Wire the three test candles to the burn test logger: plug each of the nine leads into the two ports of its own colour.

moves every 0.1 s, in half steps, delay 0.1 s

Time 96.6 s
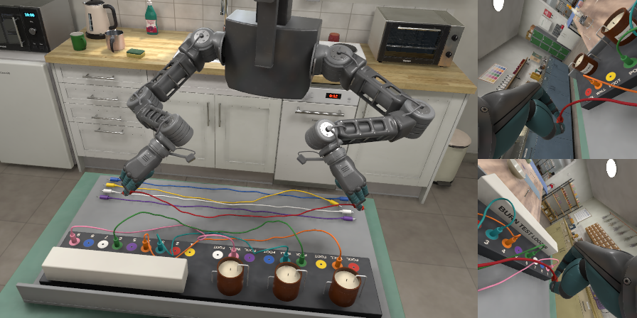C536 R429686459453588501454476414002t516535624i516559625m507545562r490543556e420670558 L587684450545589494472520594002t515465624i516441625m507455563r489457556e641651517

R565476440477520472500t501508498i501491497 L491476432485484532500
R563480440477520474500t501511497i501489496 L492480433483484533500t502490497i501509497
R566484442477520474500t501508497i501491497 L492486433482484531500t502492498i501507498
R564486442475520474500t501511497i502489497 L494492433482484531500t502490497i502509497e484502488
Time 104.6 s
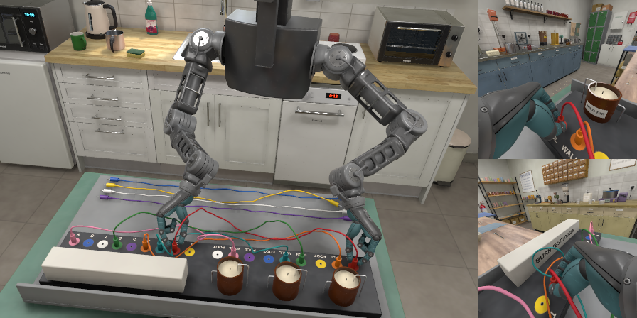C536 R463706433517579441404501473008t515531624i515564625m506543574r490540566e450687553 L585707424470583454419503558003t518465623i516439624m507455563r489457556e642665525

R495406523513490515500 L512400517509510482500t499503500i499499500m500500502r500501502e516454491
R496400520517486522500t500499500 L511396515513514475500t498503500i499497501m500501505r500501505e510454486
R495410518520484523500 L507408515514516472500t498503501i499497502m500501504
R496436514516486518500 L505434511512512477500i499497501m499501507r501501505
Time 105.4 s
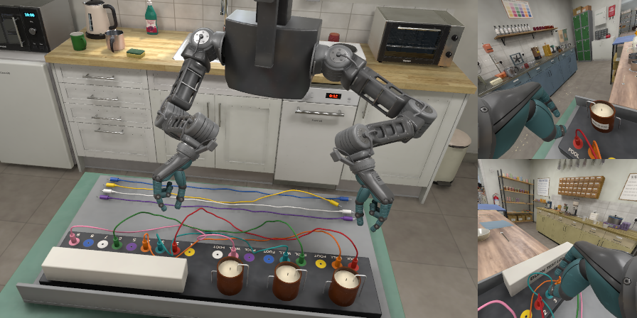C536 R461680439508589456409488460010t515529625i515565625m506543574r490540566e444678548 L588680429485593466428513569010t516471624i515435625m506456571r490459565e645654522

Lm500500502
R498500501 Lm500500502
R490502507 L500502508m500500502
R479502519501498502500e474506517 L502502520
R461504535506496506500e458508526 L501504537504504492500
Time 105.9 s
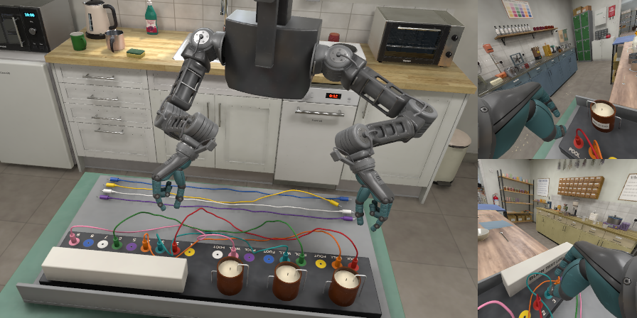C536 R460680440508589455409488460010t515529625i515565625m506543574r490540566e444678548 L588681430485593466428513568010t516471624i515435625m506457574r490459566e645654522

R447506546510492513500 L500506548508508485500
R440506550516486518500 L500508554511512480500
R441504552520482523500 L501506556513514475500
R441504552523482526500 L500506554514514472500
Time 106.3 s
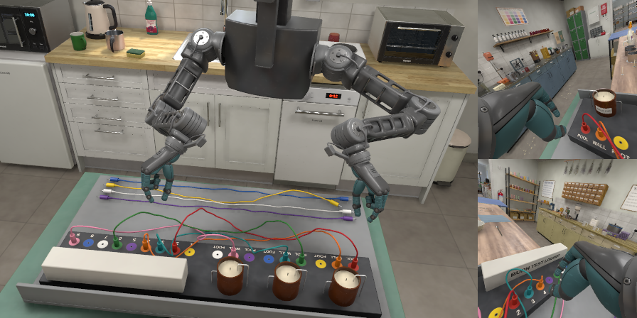C536 R449682450502593463414483452010t515529625i515565625m506543574r490540566e434680554 L589682440493596472434517573010t516471624i515435625m506457574r490459566e648652525

R442506549523482526500 L500506554514514471500
R442506549523482526500e442486537 L500508554514516471500
R441506552523482526500 L500510554516516472500
R441506552523482526500 L500512554516516472500
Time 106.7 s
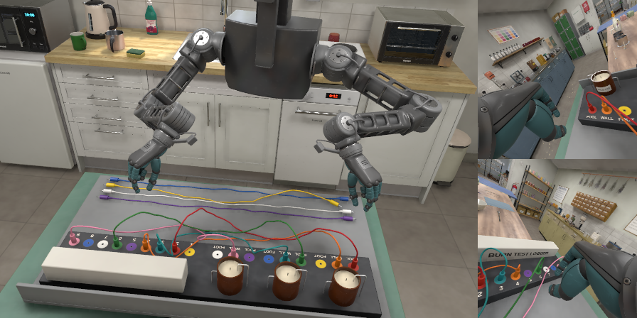C536 R437683461488597477425476438010t515529625i515565625m506543574r490540566e423678561 L589683451511598481447522582010t515471624i515435625m506457574r490459566e650651527

R443510551523482526500 L500516552514514472500
R443514551523482526500 L500520552514514471500
R442518549523482526500 L497526551514516472500
R442520548523482526500 L498532547514516472500
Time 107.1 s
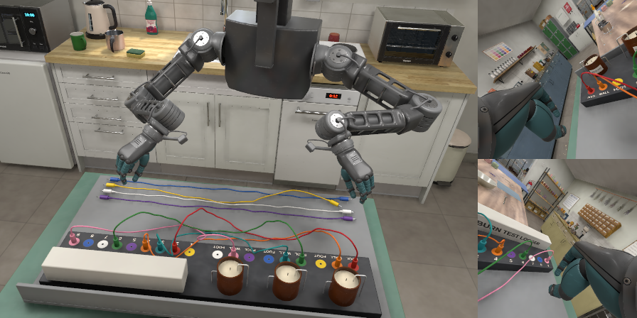C536 R424685472471595490439474425010t515529625i515565625m506543574r490540566e412675571 L590687463529595488460523589010t515471624i515435625m506457574r490459566e650651527

R444528549523480526500 L500540542516514470500
R445534546523480526500e459476557 L499546536516514470500e489512491
R447540544523482526500 L497550530514516472500
R453548538522482524500 L496552522514516472500
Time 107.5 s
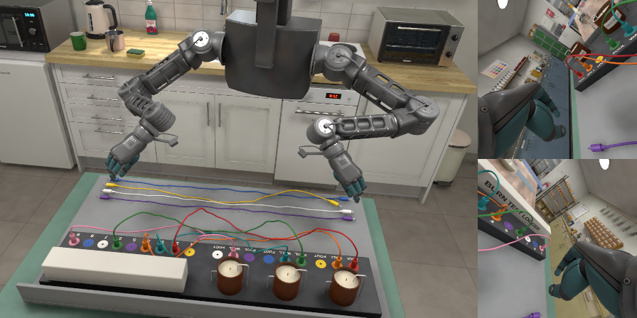C536 R411691481454589499455476414010t515529625i515565625m506543574r490540566e404672582 L591695471546588494475520595010t515471624i515435625m506457574r490459566e649653527

R458560532522482524500 L497556518514516471500
R464568526523482526500 L498558513514514471500
R471570520521482527500 L498556513514514472500
R478564515521482527500 L499550511514514472500
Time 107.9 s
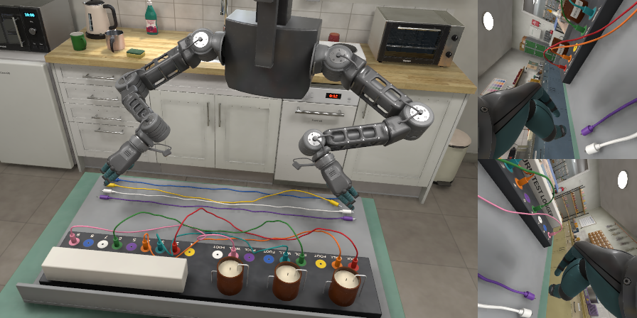C536 R403703488439579506470484406010t515529625i515565625m506543574r490540566e400669590 L591706475563578496489514598010t515471624i515435625m506457574r490459566e646658525

R481554512523482526500 L497542509514516472500
R484544509523482526500 L496534508514516472500e478498477
R490534507520482525500 L495528506513516473500e476474463
R493524504516486518500 L499518503510512478500e478466463
